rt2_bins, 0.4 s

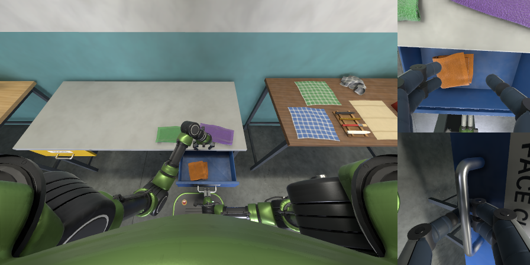R 207 -54 679, 77 0 -64, 64 0 77, 0, tips 0 -1 143, 12 0 144, -12 0 144. L 435 -30 880, 0 0 -100, -5 -100 0, 60, tips 0 39 145, 12 -38 147, -12 -38 147. Base. Head 0 60. Camera 100 -1 1657, 50 0 -87, 0 -100 0

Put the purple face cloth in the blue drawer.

0 128 128 128 128 128 128 255 128 128 128 128 128 128 128 128 128 168 106 142 127 127 121 133 128 128 128 128 128 128 128 128 128 128 128 128 128 128
